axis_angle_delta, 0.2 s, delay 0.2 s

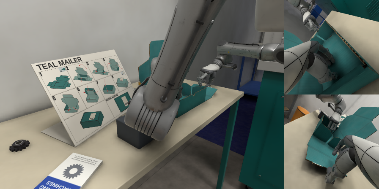R 600 -258 33, 6 32 -94, -10 94 32, 26, tips 15 22 121, 17 81 123, 7 47 80, -11 44 72. L 508 37 20, 20 4 -98, -30 95 -2, 30, tips 15 -27 134, 25 -73 135, 6 -74 135, -11 -75 131. Base. Camera -146 513 372, 84 -41 -36, -44 -90 -1

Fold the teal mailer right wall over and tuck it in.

right position: -0.2 0.9 0.5; rotation: 0.90 0.43 -0.01 0.7; gripper: 1.1; thumb: 0.3 1.6 -0.2; index: 0.0 0.1 0.0; middle: 0.0 0.0 0.0; ring: 0.0 0.0 0.0
left position: -0.1 0.1 -1.2; rotation: 0.96 0.28 0.06 1.2; gripper: 4.1; thumb: 0.0 -0.1 0.0; index: 0.3 -2.1 0.2; middle: 0.0 -0.1 0.0; ring: 0.0 0.0 0.0
base: 0.0 0.0 0.0
